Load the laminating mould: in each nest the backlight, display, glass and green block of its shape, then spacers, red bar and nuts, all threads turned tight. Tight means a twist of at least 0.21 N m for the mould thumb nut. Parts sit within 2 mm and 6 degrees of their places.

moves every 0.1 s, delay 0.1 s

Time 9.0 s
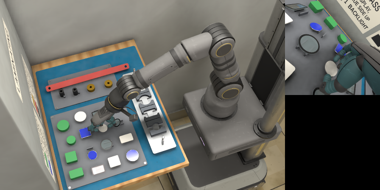C557 R466788404501600500406501467018t514518591i514561592m505537562e559717444

Rt500501500i500499500
Rt500500499i500498499
Rt499502499i500496498m500500497
Rt500502499
Rt500504499i500496499
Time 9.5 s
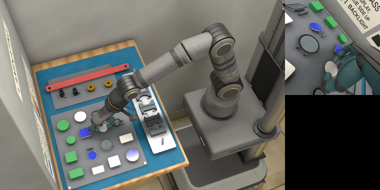C557 R466788404501600500406501467015t514519590i514558591m505537560e559717444

Rm500500497
hold
Rm500500497
Rm500500497
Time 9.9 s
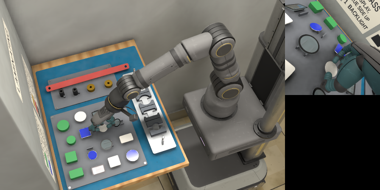C557 R466788404501600500406501467014t514520590i514558591m505537557e559717444

R499500500
R499495500
R500489501
R505479501
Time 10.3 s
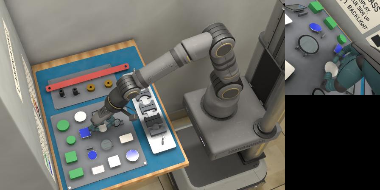C557 R466786404501600500406501467014t514520590i514558591m505537555e559717444

R513473501
R530475500
R547483500
R560492500
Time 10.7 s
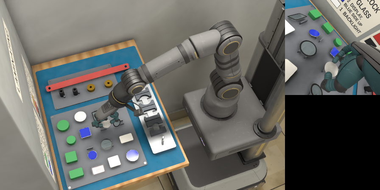C557 R474779404500600500406500467014t514520590i514558591m505537555e568715446

R566497500500500500500
R567500500
R567501500
R563503500
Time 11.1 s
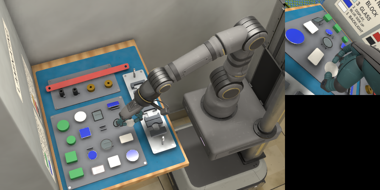C557 R496778404500600500406500467014t514520590i514558591m505537555e589715450

R555505500
R541509500
R525511501
R512509501
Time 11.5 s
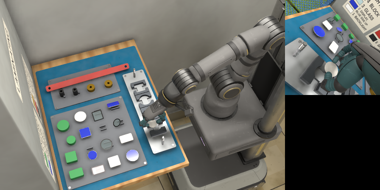C557 R511780404500600500406500467014t514520590i514558591m505537555e602719453

hold
R501502500500500500500
R499500500
hold
hold
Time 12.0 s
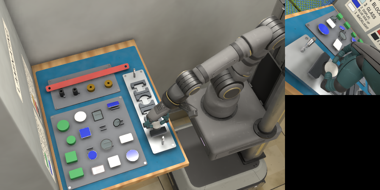C557 R513782404500600500406500467014t514520590i514558591m505537555e603719454

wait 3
R499500500
hold
hold
R500501499
R501502498
R501506498
R500509499
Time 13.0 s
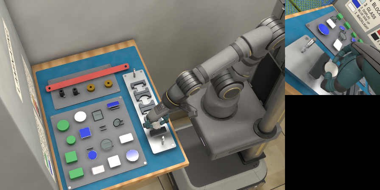C557 R513782404500600500406500467014t514520590i514558591m505537555e603719454

R499510500
R499509500
R499506500
Rt500501499
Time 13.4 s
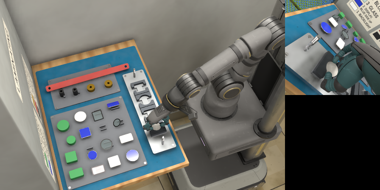C557 R513785404500600500406500467014t514520590i514558591m505537555e602719453

Ri500497499m500500501
hold
Rm500500502
hold
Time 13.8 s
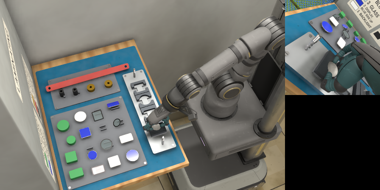C557 R513785404500600500406500467014t514520590i514558591m505537556e602719453

Ri500499500m500500501
Rt500500501i500499500m500500499
Rt500499500i500501500
Rt500498500i500502500
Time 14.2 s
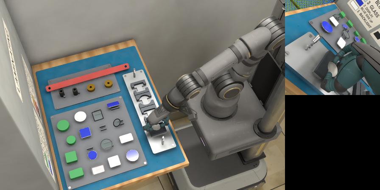C557 R513786404500600500406500467015t514520591i514558592m505537556e602719453

Rt500497500i500503500
hold
Rt500498500
hold
hold
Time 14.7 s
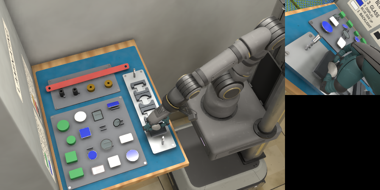C557 R513786404500600500406500467020t513517590i514561592m505537556e602719453

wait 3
R499496500
R500490500
R492484498
R479481494
R463483489t499495500i499506500m500500502
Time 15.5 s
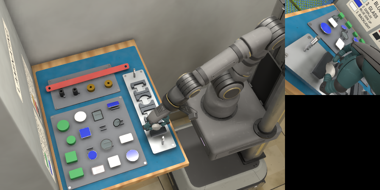C557 R512782403500600500406500467020t513517590i514561592m505537556e601718453

R449489484t498493501i499508500m500500504
R443497482t499494500m500500505
R443504482t500497500m500500504
R454510486m500500503
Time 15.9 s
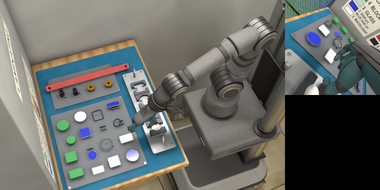C557 R496779398500600500406501467029t512510591i513569592m505536560e584714447

R470514491
R485514495
R494509498
hold
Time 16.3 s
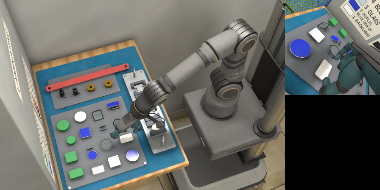C557 R487783395500600500406500467030t513510591i513569592m505536562e575714446

hold
hold
R500504501
R501508501
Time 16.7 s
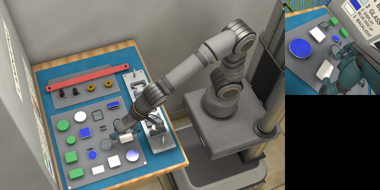C557 R487784395500600500406500467030t513510591i513569592m505536562e574714445

R500510501
R500510500
R500508500
hold
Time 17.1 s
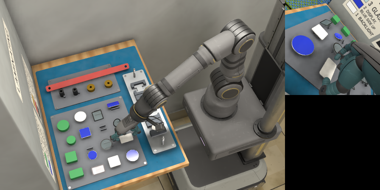C557 R487787395500600500406500467030t513510591i513569592m505536562e574714445

hold
R499501501
Rt500502500i500498500
Rt501505500i500496500
Ri500496500
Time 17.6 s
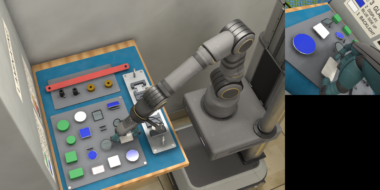C557 R487788395500600500406500467029t513511591i513568592m505536562e573714445

Rt501505500i501495500
Rt500501499i500498499
Rt500503499i501496498m500500498
Rm500500497
Rt500504500
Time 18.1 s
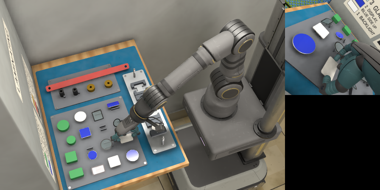C557 R487788395500600500406500467024t513514590i513565591m505537561e573714445

Ri500497500m500500497
hold
Rm500500497
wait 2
R499496500m500501498
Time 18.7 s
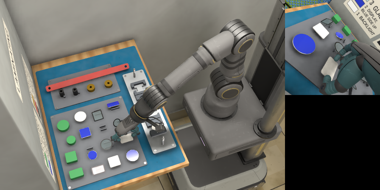C557 R487787395500600500406500467024t513514590i513565591m505537556e573714445

R500490500
R502480502
R506473507
R516475519
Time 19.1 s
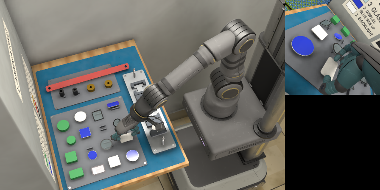C557 R487784395500600500406500467024t513514591i513565591m505538555e576714446

R528482532
R537491542
R541496545
R538501543
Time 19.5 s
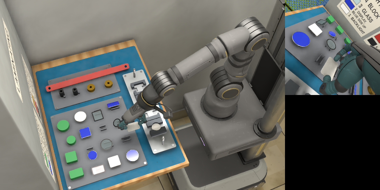C557 R496778405499600500406499467024t513514591i513565591m505538554e592716450

R534505537
R524509527500500499500
R515511517
R506509509
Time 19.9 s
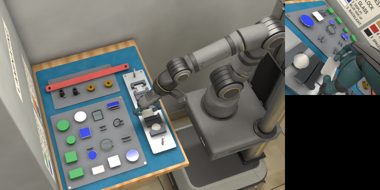C557 R507780417499600499406499467024t513514591i513565591m505538554e604720455

R502505504
hold
hold
R500502500
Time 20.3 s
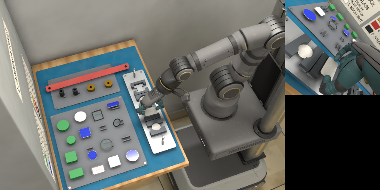C557 R508781418500600500406500467024t513514591i513565591m505538554e604720455

R500504500
R500508501
R499510501
R499510501
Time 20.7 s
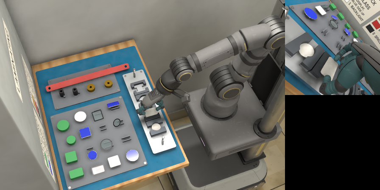C557 R508783418500600500406500467024t513514591i513565591m505538554e604720455

R499508500
hold
hold
hold
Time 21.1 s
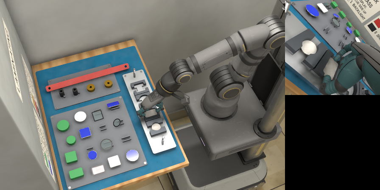C557 R508785418500600500406500467024t513514591i513565591m505538554e603719455

Rt500502499
Rt500501500i500499500
Rt500499500i500501500
Rt499499500i500502500
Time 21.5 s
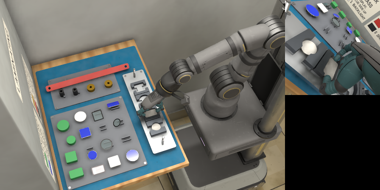C557 R508785418500600500406500467025t513514591i513565591m505538554e603719455

Rt499498500i500503500
Rt499498500
Rt500498500m500499504
Rm500499506
Rt501499500m500499506
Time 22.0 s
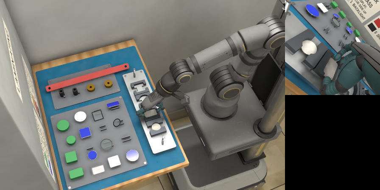C557 R508785418500600500406500467028t512511591i513568591m505537557e603719455

Rm500500504
hold
hold
R499499500m500500501
R499493500
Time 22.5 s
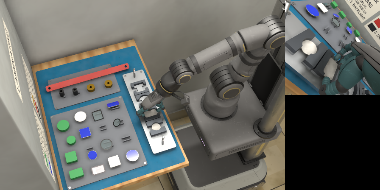C557 R508785418500600500406500467029t513511591i513568591m505536562e603719455

R497487500
R484482500
R469482500t500499500i500501500
R451487499
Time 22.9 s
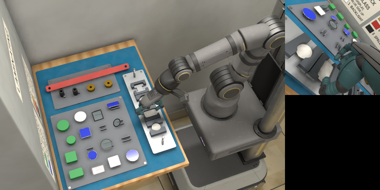C557 R504781418500600500406500467029t513511591i513568591m505536562e601718454

R439493499
R433497499
R430499499
R430500499
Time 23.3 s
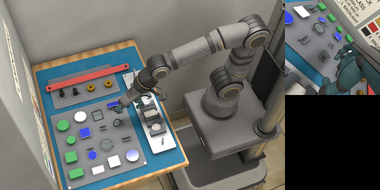C557 R484779417501600500406501467030t513510591i513569591m505536562e581714450

R430501499
R430501499
R431501499
R435504498
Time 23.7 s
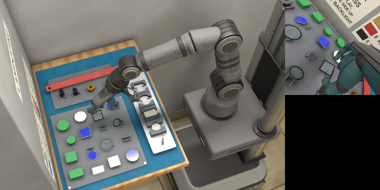C557 R461779417501600500406501467030t513510591i513569591m505536562e560717445

R442508498
R459512499
R476515500
R490511500
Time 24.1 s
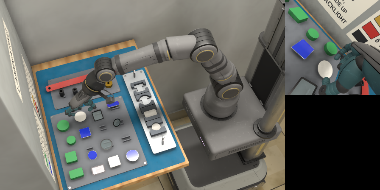C557 R446782416501600500406501467030t513510591i513569591m505536562e545723443

hold
hold
hold
hold
hold
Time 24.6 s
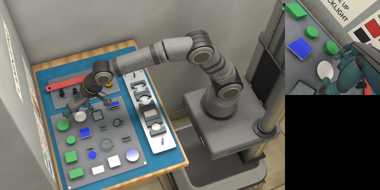C557 R445784416500600500406500467030t513510591i513569591m505536562e545724443

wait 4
R501504500
R501508500
R501510500500500499500
R500509500
